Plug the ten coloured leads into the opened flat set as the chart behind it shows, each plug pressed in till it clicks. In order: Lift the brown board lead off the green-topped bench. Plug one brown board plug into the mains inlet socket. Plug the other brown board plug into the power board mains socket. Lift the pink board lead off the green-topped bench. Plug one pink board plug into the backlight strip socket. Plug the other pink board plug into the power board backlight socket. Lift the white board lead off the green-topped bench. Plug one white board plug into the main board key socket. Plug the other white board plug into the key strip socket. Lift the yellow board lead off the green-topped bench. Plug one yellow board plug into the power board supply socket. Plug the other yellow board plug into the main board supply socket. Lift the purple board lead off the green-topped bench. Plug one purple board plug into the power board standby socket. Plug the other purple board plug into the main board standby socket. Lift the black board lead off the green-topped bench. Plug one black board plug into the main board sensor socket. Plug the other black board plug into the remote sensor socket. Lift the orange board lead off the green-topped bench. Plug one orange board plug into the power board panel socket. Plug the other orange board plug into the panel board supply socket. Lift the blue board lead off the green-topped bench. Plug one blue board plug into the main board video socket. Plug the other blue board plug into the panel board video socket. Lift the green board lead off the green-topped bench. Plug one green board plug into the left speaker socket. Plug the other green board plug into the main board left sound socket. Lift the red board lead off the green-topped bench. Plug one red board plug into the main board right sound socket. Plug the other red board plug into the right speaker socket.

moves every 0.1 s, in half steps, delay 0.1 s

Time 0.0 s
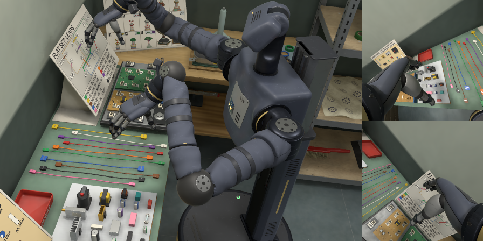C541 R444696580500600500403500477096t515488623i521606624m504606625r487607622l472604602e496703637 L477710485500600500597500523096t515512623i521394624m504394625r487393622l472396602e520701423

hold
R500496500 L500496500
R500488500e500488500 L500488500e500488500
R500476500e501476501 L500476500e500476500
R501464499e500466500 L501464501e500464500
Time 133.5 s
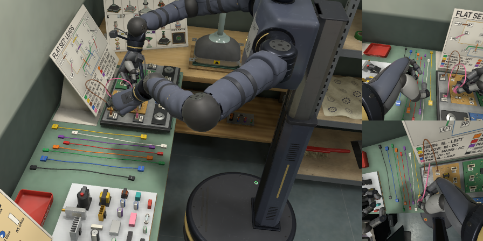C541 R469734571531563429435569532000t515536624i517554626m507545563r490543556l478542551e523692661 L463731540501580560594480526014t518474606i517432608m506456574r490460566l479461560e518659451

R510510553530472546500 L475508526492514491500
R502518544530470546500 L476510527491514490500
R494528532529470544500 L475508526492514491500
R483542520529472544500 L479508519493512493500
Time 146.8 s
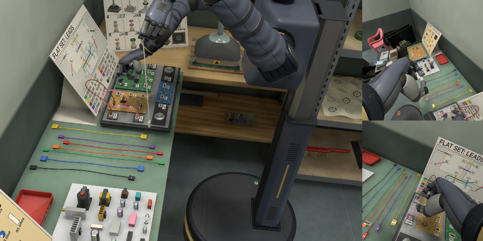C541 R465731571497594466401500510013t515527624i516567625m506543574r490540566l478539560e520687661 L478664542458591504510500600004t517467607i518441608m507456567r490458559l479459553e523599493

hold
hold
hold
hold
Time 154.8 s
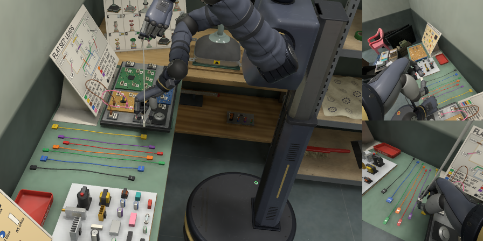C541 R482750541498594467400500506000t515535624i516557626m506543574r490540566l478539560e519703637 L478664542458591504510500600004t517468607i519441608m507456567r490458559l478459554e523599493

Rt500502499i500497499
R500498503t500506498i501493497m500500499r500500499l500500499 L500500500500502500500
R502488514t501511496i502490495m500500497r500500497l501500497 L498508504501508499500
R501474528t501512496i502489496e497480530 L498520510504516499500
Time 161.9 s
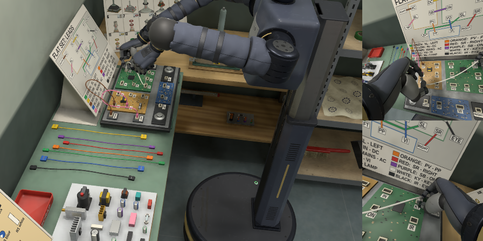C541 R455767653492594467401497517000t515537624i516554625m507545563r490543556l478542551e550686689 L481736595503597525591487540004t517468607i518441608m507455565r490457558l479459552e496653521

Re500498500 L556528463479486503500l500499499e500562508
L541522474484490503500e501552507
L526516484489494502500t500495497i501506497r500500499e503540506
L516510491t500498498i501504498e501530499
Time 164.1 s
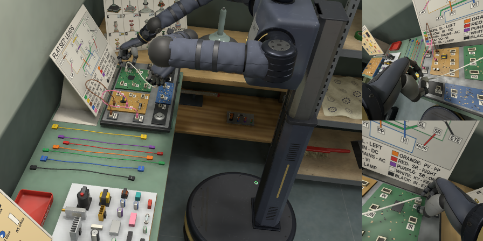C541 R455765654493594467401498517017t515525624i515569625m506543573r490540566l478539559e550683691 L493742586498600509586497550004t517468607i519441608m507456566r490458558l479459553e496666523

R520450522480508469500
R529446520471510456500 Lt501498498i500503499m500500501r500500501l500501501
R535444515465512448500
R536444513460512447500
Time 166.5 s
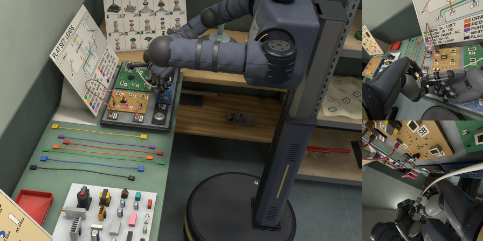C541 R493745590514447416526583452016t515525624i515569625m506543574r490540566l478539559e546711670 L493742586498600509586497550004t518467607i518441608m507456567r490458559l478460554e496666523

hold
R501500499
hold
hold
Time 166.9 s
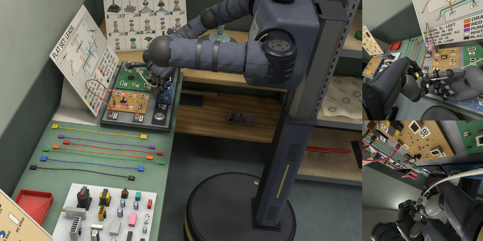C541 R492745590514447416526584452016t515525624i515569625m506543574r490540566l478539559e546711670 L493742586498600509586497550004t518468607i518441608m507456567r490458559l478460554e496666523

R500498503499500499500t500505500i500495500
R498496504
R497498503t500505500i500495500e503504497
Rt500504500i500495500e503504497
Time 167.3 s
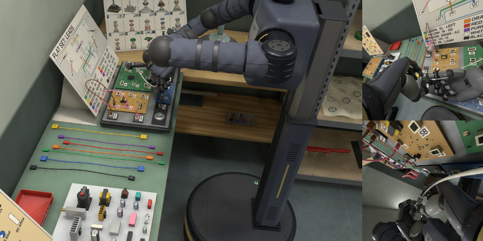C541 R492744590513447417527583451010t515529624i515565625m506543574r490540566l478539559e546711670 L493742586498600509586497550004t518468607i518441608m507456567r490458559l478460554e496666523

R500500500t500504500i501495500
Rt500504500i501494500
Rt500505500i501494500
Rt500505500i500494500
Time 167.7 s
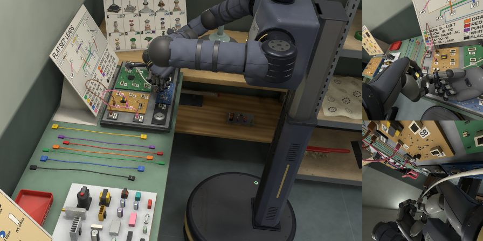C541 R492745590513447417527583451002t515534624i516559626m506543574r490540566l478539559e546712670 L493742586498600509586497550004t518468607i519441608m507456567r490458559l478460554e496666523

Rt500505500i500494500
Rt500502499i500497499
Rt500506498i501493497m500500499r500500499l501500499 Lt500499499
Rt501510496i502489495m501500497r500500497l501500497 Lt500499500i500501500
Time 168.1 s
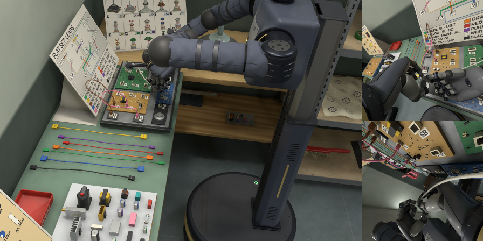C541 R492745591513447416527583451000t515536625i516555626m506543574r490540566l478539559e546712670 L493742586498600509586497550004t517468607i519441608m507456567r490458559l478460554e496666523

Rt502514495i502490495 Lt500501500i500499500
Rt501515496i502486495m500500497r500500497l501500497 Lt500503500i500497500
Rm500500497r500500497 Lt500504500i500496500
Rm500500497r500500497l500500498 Lt500508501i499491500m500500502r500500502l500500502
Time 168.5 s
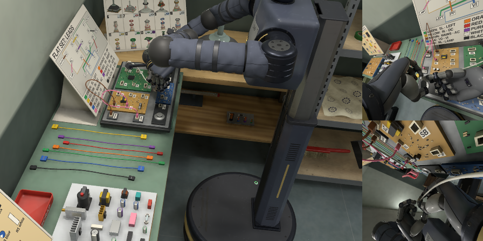C541 R492744590513447417526583451000t515537624i516555626m506543570r490540562l479539556e546712670 L493742586498600509586497550007t517470607i519439608m507456567r490458559l478460554e496666523

Lt500506500i499492500m500500504l500501503
Rt502514495m500500497r500500497l500500498 Lm500500505r500500502l501501504
Lt499500499i499498500m500500504r500500502
Rm500500497r500501498l500501498 Lm499500503r500500502
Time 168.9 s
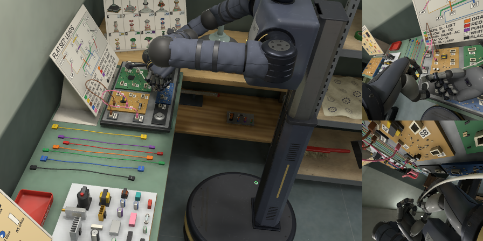C541 R492745591513447417526583451000t515537625i516555626m506543566r491540559l479539553e546712670 L493742586498600509586497550017t517476607i518431608m507456572r490458562l478461558e496666523

Lr500500502l500500502
R498502504 Lm500500501r500500502
R494502511m500501498r499501499l500501499e503506495 L500498500
R486502526505498506500e500504494 L500492497r500501501
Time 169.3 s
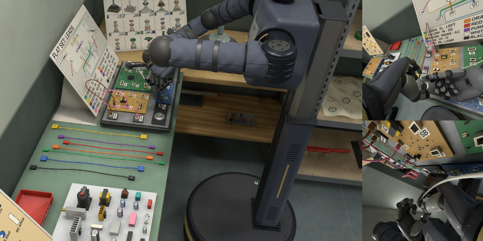C541 R492745591513447416526583451000t515537625i516555626m507543564r491541558l479540552e546712669 L493742586498600509586497550017t517476607i517431608m506457574r490458564l478461560e496666523

R482502540511496515500 L503482495r500501501
R477492555518492529500m500501500r500501499l500501499 L503472495
R475480565527488543500 L497468500503502500500
R475474571531488550500 L484476515507506499500
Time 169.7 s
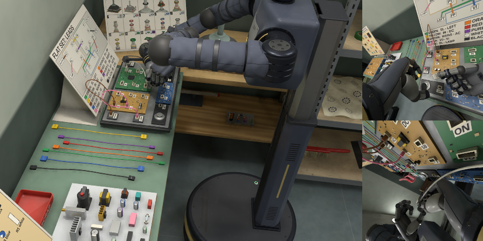C541 R488744601525459412514591461000t515537625i516555626m507545563r490542556l478542551e544707673 L493737586498600510586496550017t517476607i517431608m506456574r490459566l478461560e496662521

R475474571533488551500 L470488530510508496500
R476474572533486551500 L462494539513508496500
R476476572531486550500 L461496543516508497500
R476480572531486550500 L459498545516510497500
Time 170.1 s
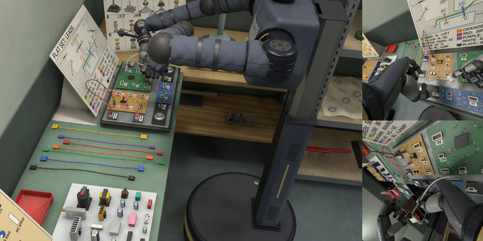C541 R483740617543494410480597484000t515537625i516555626m507545563r490542556l478542551e544696681 L487735593501598518589491545017t517476607i517431608m506456574r490459566l478461560e496662520

R476482572533486551500 L459498545514510498500
R476484575533488551500e518456535 L462498545514510498500
R475486577531488550500 L462500545516510497500
R475488577531488550500 L459500545516510497500
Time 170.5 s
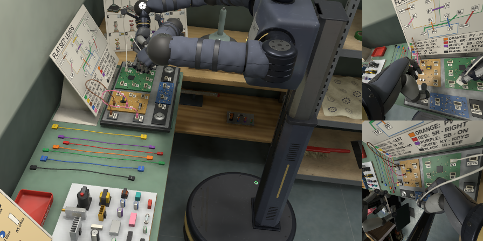C541 R478738633546533418446584503000t515537625i516555626m507545563r490542556l478542551e548687688 L479735603506596528592484536017t517476607i517431608m506456574r490459566l478461560e496664521

R476488575531486550500 L459498545514510498500
R477488577531486550500 L459498545514510498500e505538509
R478492574533488551500 L461500546516510497500e508556506
R476500570533488551500 L459500545516510497500e511556509
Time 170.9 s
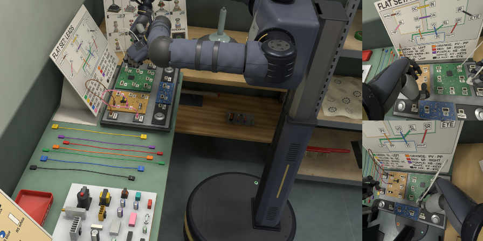C541 R472737651535567434418555513000t515537625i516555626m506545563r490542556l478542551e556682694 L470734613511592537594478527017t517476607i517431608m506456574r490459566l478461560e497671524

R473510562531488550500 L459500545514510498500e512542519
R466530549531488550500 L459502545514508498500e513530523
R460550536530488548500 L461500543514508498500e511516528
R459574520525490540500 L468500534513506499500
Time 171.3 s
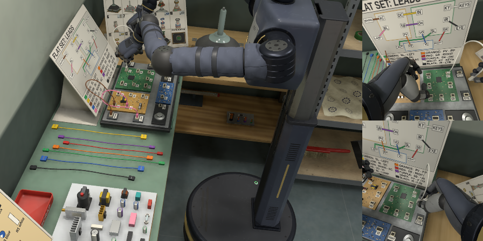C541 R464742664510589456402518513000t515537625i516555626m506545563r490542556l478542551e561682696 L461734624516587546595473518017t517476607i517431608m506456574r490459566l478461560e500678529

R463588512518494529500 L477500526510504499500
R477580504510498518500 L486500515507504499500
R492562500 L494500508
R500538497
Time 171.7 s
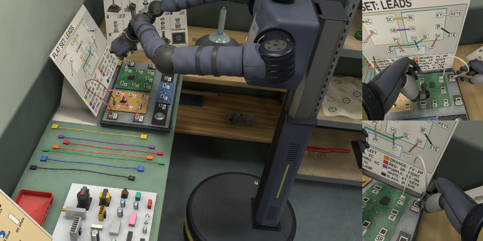C541 R457759667495594466400498509000t515537625i516555626m506545563r490542556l478542551e559690692 L457734629519584550595471512017t517476607i517431608m506456574r490459566l478461560e501679532

R501518499
R500506500
hold
L499500499
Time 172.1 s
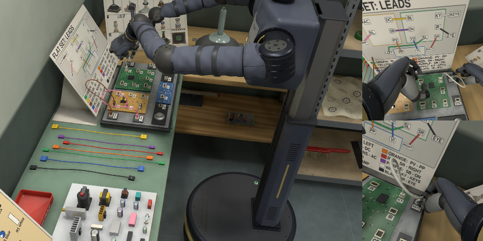C541 R457763667495594466400498509000t515537625i516555626m506545563r490542556l478542551e559692691 L457734629519584550595471512017t517476607i517431608m506456574r490459566l478461560e501679532

hold
L500498500
hold
hold
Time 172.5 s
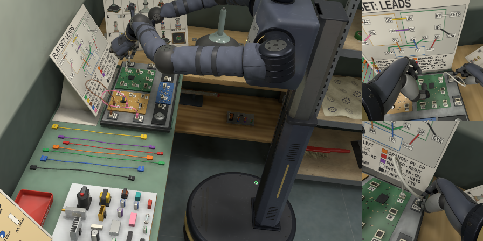C541 R457763667495594466400498509000t515537625i516555626m507545563r490542556l478542551e559692691 L457734629519584550595471513017t517476607i517431608m506456574r490459566l478461560e501679532

R499506501494500500500
R497510503489500499500
R497510503492500500500
R499508501
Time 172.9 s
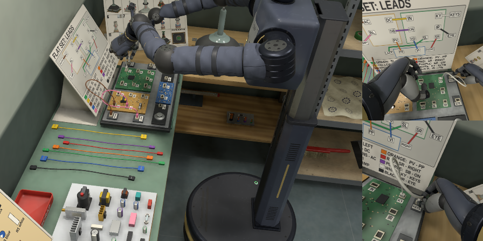C541 R457764668495592461400499510000t515537625i516555626m506545563r490542556l478542551e558694690 L457734629519584550595471513017t517476607i517431608m506456574r490459566l478461560e501679532

R500508500
R501510499
R501510499
hold
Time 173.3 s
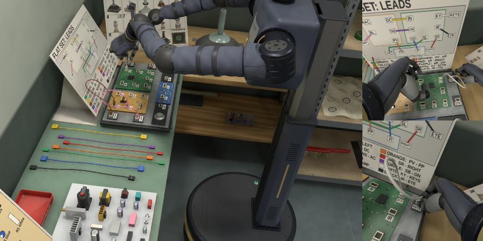C541 R457765668495592461400498510000t515538625i516555626m506545563r490542556l478542551e558694689 L457734629519584550595471513017t517476607i517431608m506456574r490459566l478461560e501678532

hold
hold
hold
R501512501t502520493i504479491r500501500l500500501e497498500 L504500483496500501500t501495500i501505500
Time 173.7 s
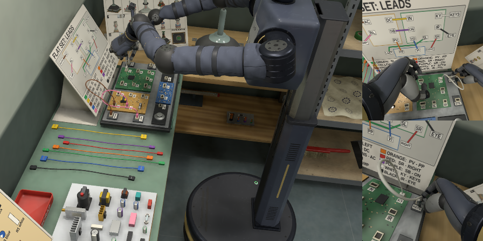C541 R457765667495592461400498510000t515537625i516555626m506545563r490542556l478542551e558694689 L457734629519584550595471513017t517476607i517431608m506456574r490459566l478461560e501679532

R501516501t503523491i505476489 L508500464493502504500
R501518499t502524491 L512500438488504505500i501505500
R503520497i505476489l501500500 L519500419484504506500t500498500i500505500
R503522497 L524500401480504507500i500505500
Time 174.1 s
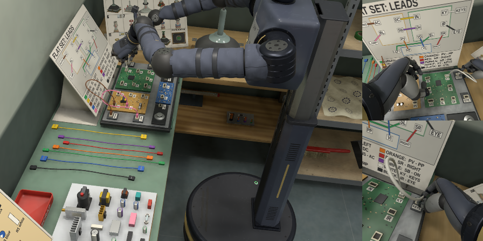C541 R456766668494592461401498510000t516538625i516554626m507545563r490543556l478542551e557694689 L460734616516589543596476513009t517471607i518437608m506456574r490459566l478461560e498677521

R501522499 L527500392478506509500t500498500i500505500
R501512499 L526500391475506509500t500497500i501505500
R501508499 L526504391475506509500t500496500i501505500
R500506500 L526514394477506507500t500496500i501506500
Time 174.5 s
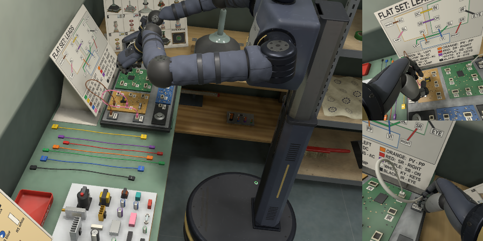C541 R456767668495592461400498510000t515538625i516554626m507545563r490543556l478542551e557695689 L466734592510596527598486512002t517467607i519443608m506456574r490459566l478461560e496672503

L527526395477506507500t500496500i500505500
L524542401478506509500i500504499
L522556408480504507500t500497499
L523568412481504506500t500497500
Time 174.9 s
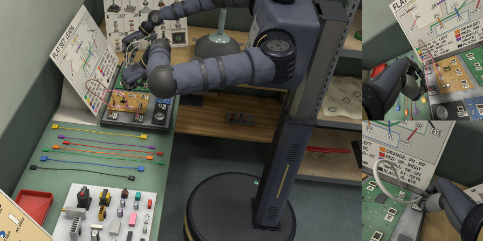C541 R456767668495592461400498510000t515538625i516554626m507545563r490543556l478542551e557695689 L471743569505599512599494510000t517463607i519448608m507457574r490459566l478461560e498672488

L521576419483504508500t500496500
L518586433486504505500t500496500
L513588448490502504500t500500499
L507578472494502503500t501497498i501504498m500500499l501500499
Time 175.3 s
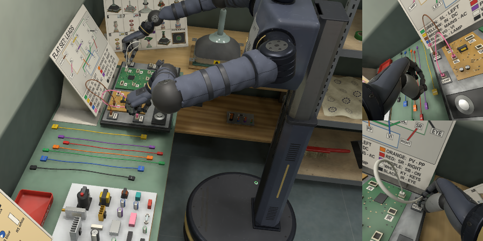C541 R456767668495592461400498510000t515538625i516554626m507545563r490543556l478542551e557695689 L475760554500600501600499508000t517461607i519448608m507457574r490459566l478461560e502679482

L503562492t501493496i501508496m500500497r500500497l501500497
L499540501t501488493i502511493m500500497
L499522501t501488493m500500497r500500497l501500497
L499508501t502488493m500500497r500500497l501500497
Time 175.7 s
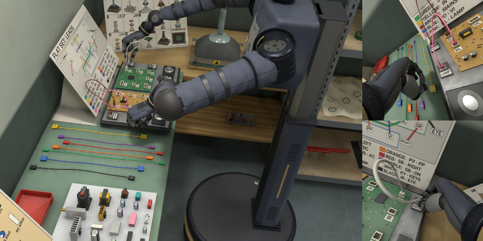C541 R456767668495592461400498510000t515538625i516554626m507545563r490543556l478542551e557695689 L475770553500600500600500507000t517460606i520450607m507456571r490459563l479461557e503684483

Lm500500497
Lm500500497r500500497l500500498
Lm500500497r500499497l500500498
L499502501t502489494m500500497l500500498
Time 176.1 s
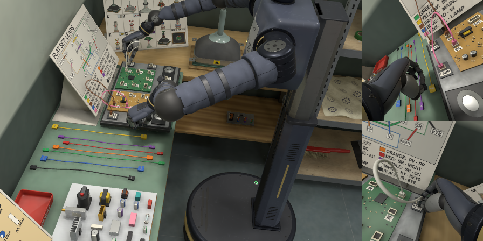C541 R456767668495592461400498510000t515538625i516554626m507545563r490543556l478542551e557695689 L475770553500600500600500507000t517460606i520450607m507456567r490459559l479461554e503684483

Rt501516493i503484493m500500502r500499502l500499501 L491508505t501490495i501508495m500500497r500499498l500499498
Rt500502498i500499498m500499504r500496504l500499503 L485518511t501491495m500499498r500499498
Rt500492500i499512500m500499509r500498508l501497506 L484536512499498501500t501492496i501507496m500499498l500499499
Rt500490500i499511499m500499505r500499507l501498506 L485550511m500499499r499499499l500499499
